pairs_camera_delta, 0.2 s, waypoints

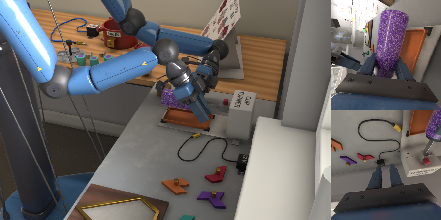R 116 14 1193, 52 78 34, 31 -55 78, 24. L 88 -25 1345, -44 83 -34, 17 45 88, 55. Base. Camera 820, 0 -82 -57

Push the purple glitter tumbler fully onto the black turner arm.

R: position x=+3 y=+2 z=+0 rotation rx=+0.1 ry=-0.1 rz=+0.1 | L: position x=+29 y=+4 z=-8 rotation rx=-0.1 ry=-0.3 rz=-0.9 grip=-10 | base forward=+0 left=+0 turn_left=+0.0
